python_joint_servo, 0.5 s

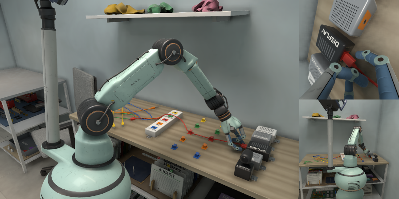R joints 30 42 91 -61 30 -64, 461 -428 30, 5 -61 -79, 5 79 -61, 36, tips 0 28 102, 21 12 147, -22 12 147. Torso joints 228. Base. Camera -478 -604 622, 73 57 -37, 60 -80 -3
arm.servo_j([0.518, 0.737, 1.596, -1.071, 0.520, -1.113])
arm.gripper.move(0.036)
arm.move_thumb(0.000, 0.028, 0.102)
arm.move_index(0.021, 0.012, 0.147)
arm.move_middle(-0.022, 0.012, 0.147)
torso.move(0.228)
base.move(0.000, 0.000, 0.000)

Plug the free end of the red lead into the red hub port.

arm.servo_j([0.481, 0.628, 1.613, -0.917, 0.628, -1.209])
arm.move_index(0.022, 0.012, 0.146)
arm.move_middle(-0.021, 0.012, 0.147)
